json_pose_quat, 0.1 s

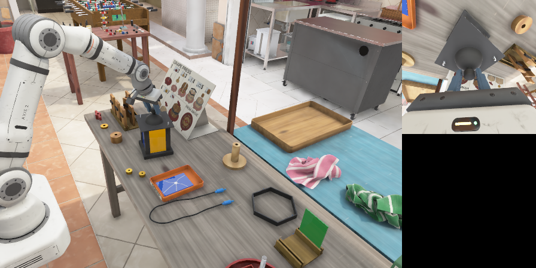R 636 201 208, 35 17 -92, -46 89 -1, 33. Camera 122 -787 810, 52 66 -55, 80 -60 4
{"arm": {"position": [0.636, 0.201, 0.208], "rotation": [0.194, -0.232, 0.952, 0.042], "gripper": 0.033}}

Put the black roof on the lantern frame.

{"arm": {"position": [0.636, 0.200, 0.208], "gripper": 0.044}}
